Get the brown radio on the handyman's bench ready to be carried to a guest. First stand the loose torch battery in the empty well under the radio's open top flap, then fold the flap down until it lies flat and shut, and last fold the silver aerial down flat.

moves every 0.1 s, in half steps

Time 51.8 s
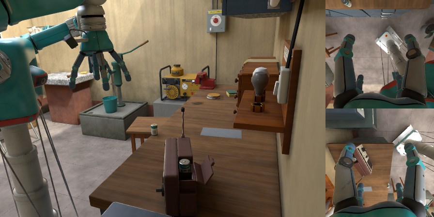C518 R457532409500600499461500592126t500427623i572500623m500572623r428500623e403495364 L420543513501600500539500408126t500573623i573500623m500427623r427500623e389493579

R498498499t500501500i501500499m500499500r499500499 L498498499
Rt500504500i514500493m500495501r486500493
Rt500521505i518500490m500480505r482500490
Rt500522505i518500489m500480505r482500489
Rt500521504i513500490m500480504r487500490
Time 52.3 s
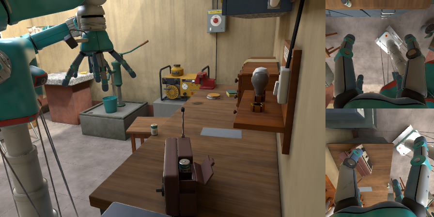C518 R457532409500600499461500592095t500447628i590500614m500556628r410500614e403494364 L420543513500600500539500408126t500573623i573500623m500427623r427500623e389493579

Rt500513500i511500491m500486501r489500491
Rt500508500m500490500
Rt500506498i504500496m500493499r496500496
Rt500507498m500494499
Rt500509496m500494498
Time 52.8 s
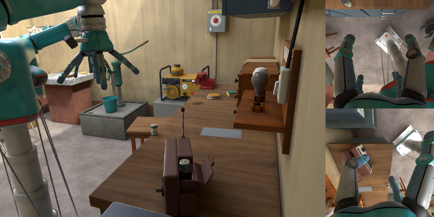C518 R457532409500600499461500592067t500461626i598500607m500541627r402500607e403494364 L420543513500600500539500408126t500573623i573500623m500427623r427500623e389493579

Rt500509496m500494498
Rm500494498
Rm500494497
Rm500495497
hold
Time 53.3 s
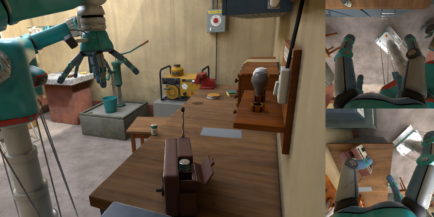C518 R457532409500600499461500592050t500469623i597500607m500532623r403500607e403494364 L420543513500600500539500408126t500573623i573500623m500427623r427500623e389493579

hold
R497494501
hold
hold
R497498501
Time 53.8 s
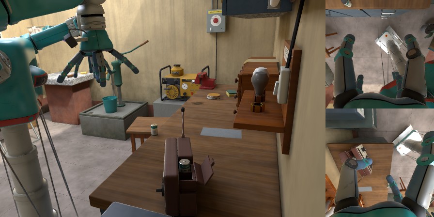C518 R457531409500600499461500592049t500469623i597500607m500532623r403500607e403495364 L420543513500600500539500408126t500573623i573500623m500427623r427500623e389493579

R497502508503496495500e474456507
R499506516508494488500e452426514
R498510528514492483500
R499518540517488478500
R506530559518486476500
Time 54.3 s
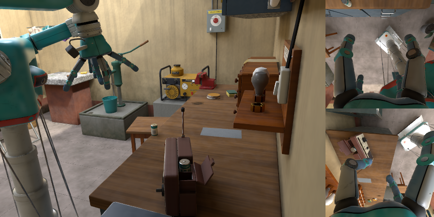C518 R457535417514599510454498589049t500469623i597500607m500532623r403500607e394482366 L420543513500600500539500408126t500573623i573500623m500427623r427500623e389493579

R508540578518486476500
R510546586514486483500
R510546586509488487500e590622488
R515548587506492492500e607644509
R517548590503494495500
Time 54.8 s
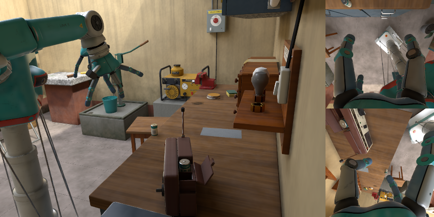C518 R461549440524595521444496583049t500469623i597500607m500532623r403500607e411505365 L420543513501600500539500408126t500573623i573500623m500427623r427500623e389493579

R517548593499494497500
R515548594498494499500
R514548591497494501500
R514550591497494501500
R516550592498494499500
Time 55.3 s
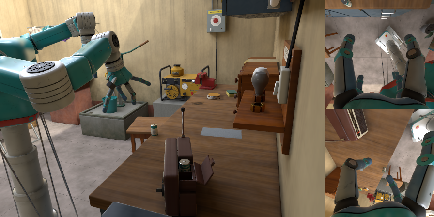C518 R466563466523595520440498580049t500469623i597500607m500532623r403500607e434528385 L420543513501600500539500408126t500573623i573500623m500427623r427500623e389493579

R516550592500494500500
R514550591500494500500
R514550591498494499500
R517548590498496499500
R517548590498496499500
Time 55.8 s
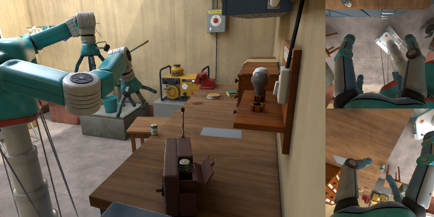C518 R471577491522596520436499577049t500469623i597500607m500532623r403500607e443539408 L420543513501600500539500408126t500573623i573500623m500427623r427500623e389493579

R515548589500494500500
R514548591500494500500
R514548591498494499500
R514548591498496499500
R516548588500496500500
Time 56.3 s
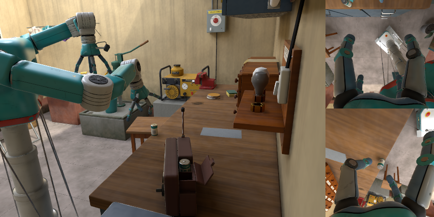C518 R475592516520596519432500573049t500469623i597500607m500532623r403500607e445545433 L420543513500600500539500408126t500573623i573500623m500427623r427500623e389493579

R516546585
R513544581500498500500
R512540575
R509532559
R505520539
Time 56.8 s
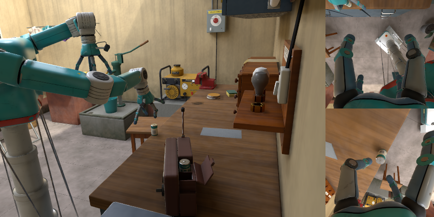C518 R478603535519596519431500572049t500469623i597500607m500532623r403500607e439546457 L420543513500600500539500408126t500573623i573500623m500427623r427500623e389493579

R504508519501500498500
R501500506
hold
hold
R502514504
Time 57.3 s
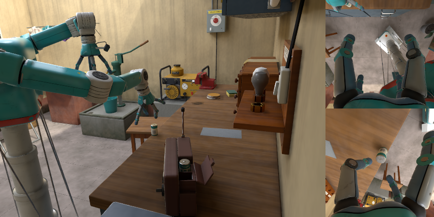C518 R479604537520596519431500572049t500469623i597500607m500532623r403500607e438546461 L420543513500600500539500408126t500573623i573500623m500427623r427500623e389493579

R506534509
R507546512
R508548510
R506540506
R502528504
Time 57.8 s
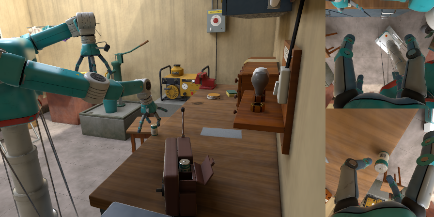C518 R481616539519596519430500572049t500469623i597500607m500532623r403500607e433549469 L420543513500600500539500408126t500573623i573500623m500427623r427500623e389493579

R502514501
hold
hold
hold
hold
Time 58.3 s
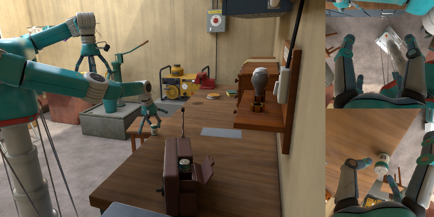C518 R481618539520596519430500572049t500469623i597500607m500532623r403500607e431549470 L420543513500600500539500408126t500573623i573500623m500427623r427500623e389493579

Rt500508500m500495500
Rt500508501m500496501
Rt500508500m500496501
Rt500506500m500496501
Rm500495500
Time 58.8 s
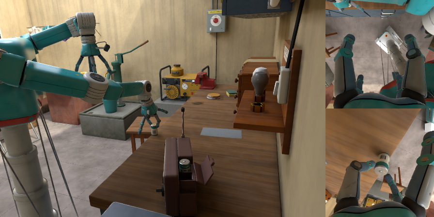C518 R481618539520596519430500572035t500479623i597500607m500527624r403500607e431549470 L420543513500600500539500408126t500573623i573500623m500427623r427500623e389493579

Rm500494500
Rm500494499
Rm500494499
Rm500494499
Rm500494499
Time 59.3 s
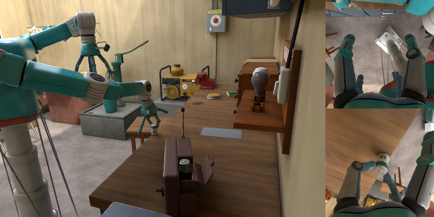C518 R481618539520596519430500572029t500479623i597500607m500522624r403500607e431549470 L420543513500600500539500408126t500573623i573500623m500427623r427500623e389493579

Rt500502499m500494499
Rt500503499m500493498
R498494499t500505498m500492497
R498480499t500506498m500491496
R498462496
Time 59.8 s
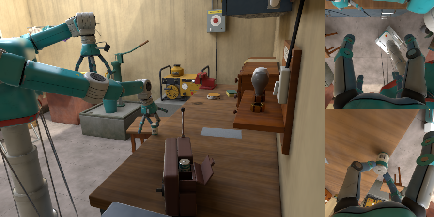C518 R482615539520596519431500572028t500479624i597500607m500520624r403500607e432549469 L420543513500600500539500408126t500573623i573500623m500427623r427500623e389493579

R496440488
R495428475500502500500
R498428460
R496438452500502500500
R496456456500502500500e524486446
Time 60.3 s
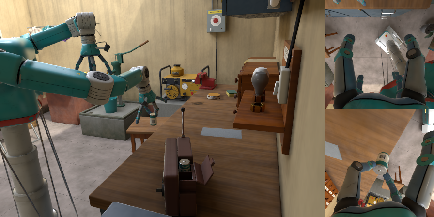C518 R481599530521596519432500573028t500479624i597500607m500520624r403500607e440546455 L420543513500600500539500408126t500573623i573500623m500427623r427500623e389493579

R497472469500502500500
R497486483
hold
hold
hold
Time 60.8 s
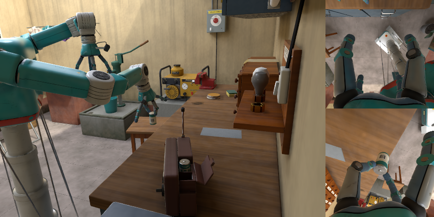C518 R481597527521596519432500574028t500479624i597500607m500520624r403500607e442545450 L420543513500600500539500408126t500573623i573500623m500427623r427500623e389492579

R498490482500502500500
R496486459500504500500
R493482431500506500500
R492480411500508500500
R492478401499508502500
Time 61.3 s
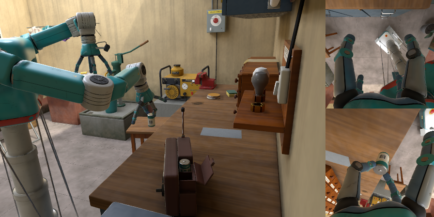C518 R480594511522596518436500577028t500479624i597500607m500520624r403500607e444545436 L420543513500600500539500408126t500573623i573500623m500427623r427500623e389492579

R491476398499508502500
R492474396500508500500
R492476396500510500500
R492476396499510502500
R491476398499508502500
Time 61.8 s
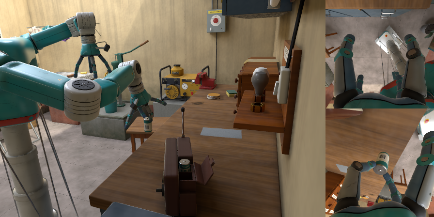C518 R478588483523596516443500582028t500479624i597500607m500520624r403500607e442543409 L420543513500600500539500408126t500573623i573500623m500427623r427500623e389492579

R491476398500508500500
R492476396500510500500
R491476398500510500500
R493476399500508500500
R495476398499508502500
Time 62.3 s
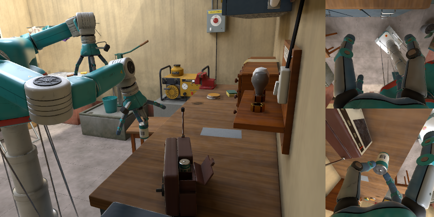C518 R477582455524596514450500587028t500479624i597500607m500520624r403500607e432536385 L420543513500600500539500408126t500573623i573500623m500427623r427500623e389492579

R498476398499510502500
R509478400500508500500
R519480402500508500500
R532484406500506500500
R541488410500506500500
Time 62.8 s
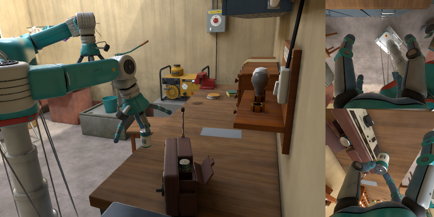C518 R482577429525596512457500590028t500479624i597500607m500520624r403500607e420524370 L420543513500600500539500408126t500573623i573500623m500427623r427500623e389492579

R553490417
R561492426498504499500
R570496434
R576500440
R576500447
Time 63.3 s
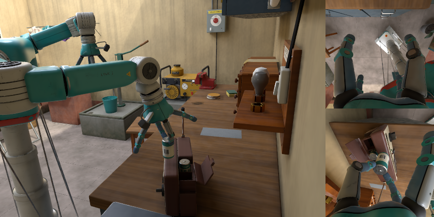C518 R500577410524596512459500591028t500479624i597500607m500520624r403500607e421524371 L420543513501600500539500408126t500573623i573500623m500427623r427500623e389492579

R572500454
R557500466499502497500
R537500477
R518498488
R503496495
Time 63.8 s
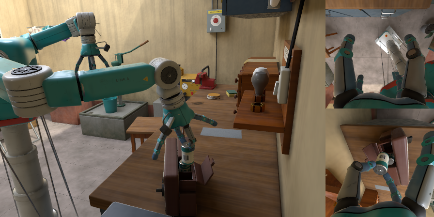C518 R511578403525596511459500591028t500479624i597500607m500520624r403500607e428528378 L420543513500600500539500408126t500573623i573500623m500427623r427500623e389492579

hold
hold
R496508499497500501500
R491522499493500503500
R491530499
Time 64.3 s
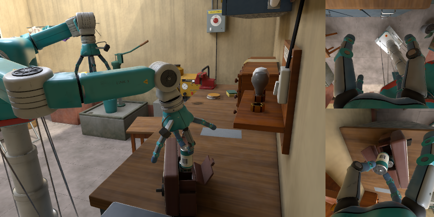C518 R510581403524597509459502591028t500479624i597500607m500520624r403500607e428529378 L420543513500600500539500408126t500573623i573500623m500427623r427500623e389492579

R493532500497500501500
R496528499
R497520501
R497510501
hold
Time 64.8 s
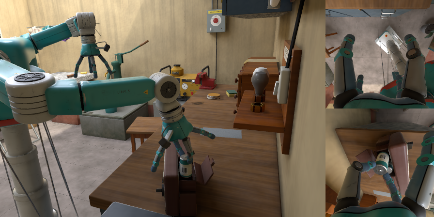C518 R510588403524597508459503591028t500479624i597500607m500520624r403500607e428532378 L420543513500600500539500408126t500573623i573500623m500427623r427500623e389492579

hold
hold
hold
R497500501
R496504502
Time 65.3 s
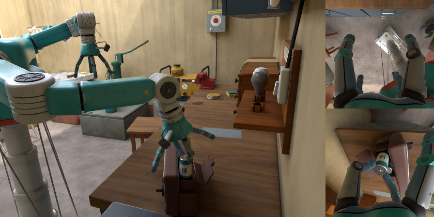C518 R510588403524597508459503591028t500479624i597500607m500520624r403500607e428532378 L420543513500600500539500408126t500573623i573500623m500427623r427500623e389492579

R496510502
R497516501
R498520499
R499522497
R499522497
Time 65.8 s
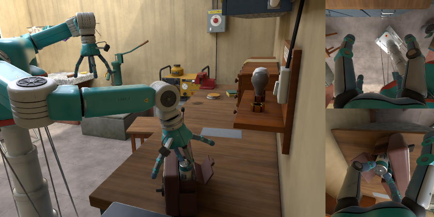C518 R510594403524597508459503591028t500479624i597500607m500520624r403500607e427535379 L420543513500600500539500408126t500573623i573500623m500427623r427500623e389492579

R500520500
R500510500
hold
hold
hold
hold
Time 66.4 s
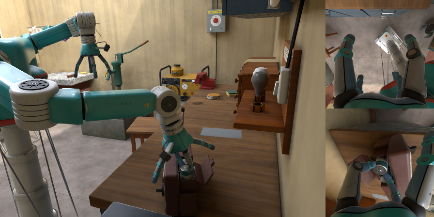C518 R510596403524597508459503591028t500479624i597500607m500520624r403500607e428536379 L420543513500600500539500408126t500573623i573500623m500427623r427500623e389492579

Rt500493499m500503500
Rt500494498m500504500
Rt500494498m500505500
Rt500491499m500503500
R497498501t500493501m500500501
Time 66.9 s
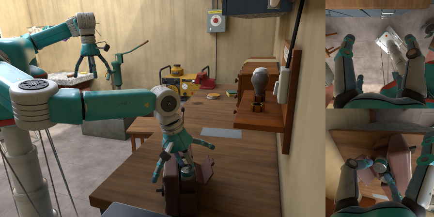C518 R510596403524597508459503591041t500469622i597500607m500524623r403500607e428536379 L420543513500600500539500408126t500573623i573500623m500427623r427500623e389492579

Rt500496501m500498500
Rt500499501m500497500
Rt500501501m500497500
Rm500499500
Rm500501500
hold
Rm500502499
R498494499
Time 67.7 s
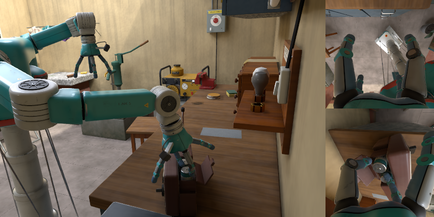C518 R510596403524597508459503591040t500468623i597500607m500522623r403500607e428536379 L420543513500600500539500408126t500573623i573500623m500427623r427500623e389492579

R498484499t500501500
R500470500m500501500e502480497
R503454499
R508446498
R507454500
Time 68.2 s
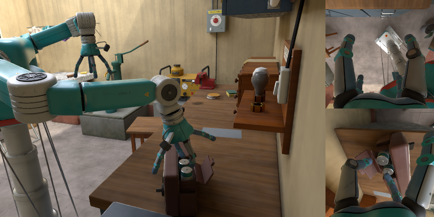C518 R511588403524597508459503591040t500469623i597500607m500523623r403500607e428532379 L420543513500600500539500408126t500573623i573500623m500427623r427500623e389492579

R506466499
R502482497
hold
hold
hold
Rt500503500i497500503m500500501r503500503
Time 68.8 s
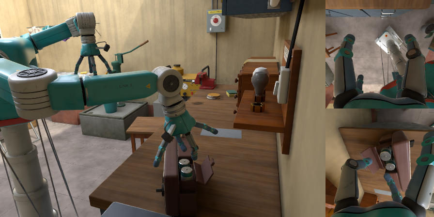C518 R512584403524597508459503591040t500469623i597500607m500523623r403500607e429530380 L420543513500600500539500408126t500573623i573500623m500427623r427500623e389492579

Rt500514502i483500513m500497502r517500513
Rt500532499i451500524m500499506r549500524
Rt500545490i434500522m500500507r566500522
Rt500542485i439500513m500496504r561500513
hold
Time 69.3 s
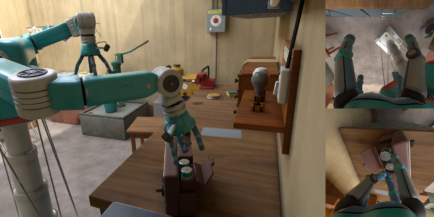C518 R512584403524597508459503591000t500516616i535500633m500522630r465500633e429530380 L420543513500600500539500408126t500573623i573500623m500427623r427500623e389492579

Ri480500499m500496500r520500499
Rt500504497i490500498m500496499r510500498
Rt500499501i492500493m500490493r508500493
Rt500490506i495500480m500491479r505500480
Rt500485507i499500465m500496465r501500465
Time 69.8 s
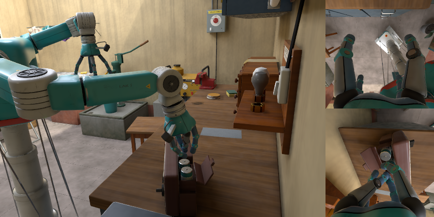C518 R512584403524597508459503591000t500518615i511500620m500522623r489500620e429530380 L420543513500600500539500408126t500573623i573500623m500427623r427500623e389492579

Rt500483509i507500465m500498467r493500465
Rt500485507i508500480m500497475r492500480
Rt500494502i505500493r495500493
Rt500496501i503500497m500502497r497500497
Rm500500496
R501498503498496499500t500498501m500500497
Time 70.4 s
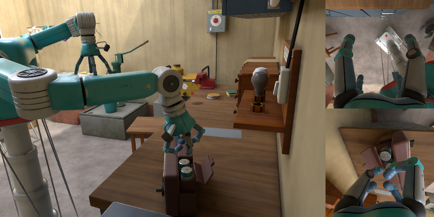C518 R512584403524597508459503591006t500500623i519500592m500520593r481500592e429530380 L420543513500600500539500408126t500573623i573500623m500427623r427500623e389492579

R506498506495492497500
R514500512492486494500
R520502513488478492500
R523504516485474490500
R524504518485472490500
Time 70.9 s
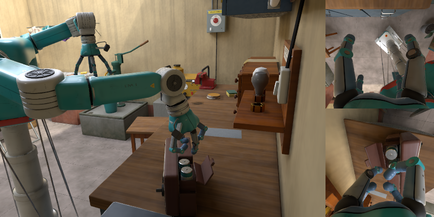C518 R516585406528596503446513583006t500500623i519500591m500519591r481500591e432531383 L420543513500600500539500408126t500573623i573500623m500427623r427500623e389492579

R524504518484472492500
R526504519483474489500
R524504518483474489500
R524504518485474490500
R523504516487474491500
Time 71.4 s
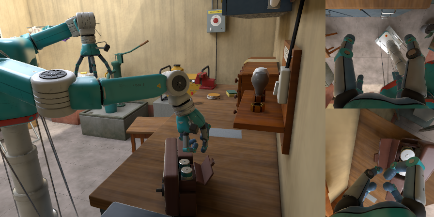C518 R524587411536593498428530563006t500500623i519500591m500519591r481500591e436533389 L420543513500600500539500408126t500573623i573500623m500427623r427500623e389492579

R523506513488478492500
R529512507492486494500
R537524503495494497500
R531534501
R512540501
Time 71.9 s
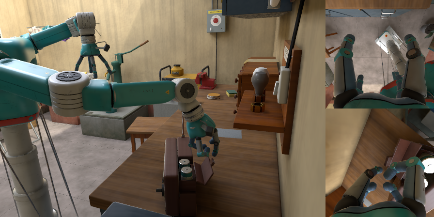C518 R532593413540592496423536552006t500500623i519500591m500519591r481500591e440536399 L420543513500600500539500408126t500573623i573500623m500427623r427500623e389492579

R488530499
R471510500
R463484497
R462468499
R460464499t500502499
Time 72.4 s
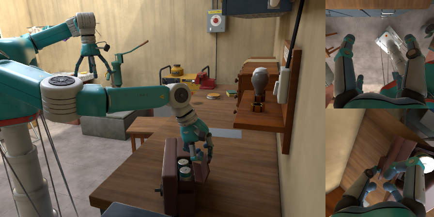C518 R526594413541591496423537553008t500498624i519500591m500519591r481500591e436537391 L420543513500600500539500408126t500573623i573500623m500427623r427500623e389492579

R454468501t500502499
R448478502500498500500t500502499
R448490502
R454498501
R461504501
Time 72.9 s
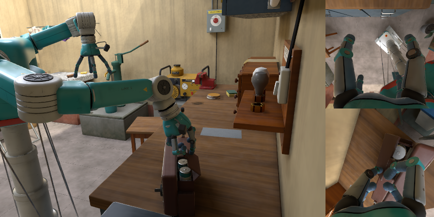C518 R514590413541591496423537552006t500500623i519500591m500519591r481500591e429533380 L420543513500600500539500408126t500573623i573500623m500427623r427500623e389492579

R468508501
R473512501t500500501
R478512500t500499500
R486512500
R490508501
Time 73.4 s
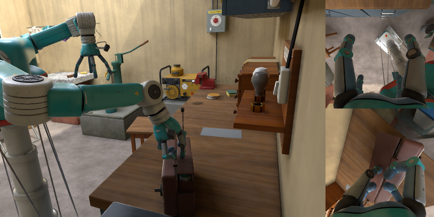C518 R508593414541591496423537552006t500500623i519500591m500519591r481500591e426533376 L420543513500600500539500408126t500573623i573500623m500427623r427500623e389492579

hold
R497504498t500502500
hold
R497504498501500503500t500503499
hold
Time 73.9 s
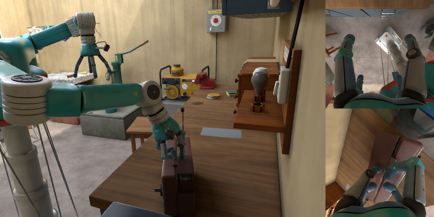C518 R507593414541591496423537552007t500499624i519500591m500519591r481500591e425532376 L420543513501600500539500408126t500573623i573500623m500427623r427500623e389492579

hold
R499486504t500503498
R501464513501500503500
R507436529501500506500t500501500
R507422543502500511500t500499501
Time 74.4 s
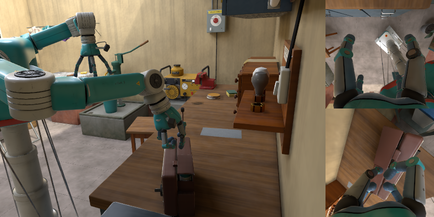C518 R508584418538593497422534552005t500501623i519500591m500519591r481500591e427530378 L420543513500600500539500408126t500573623i573500623m500427623r427500623e389492579

R511414555504500515500
R512416561505498518500t500499500
R512418565505498518500
R510424569505500518500
R508438575504500512500
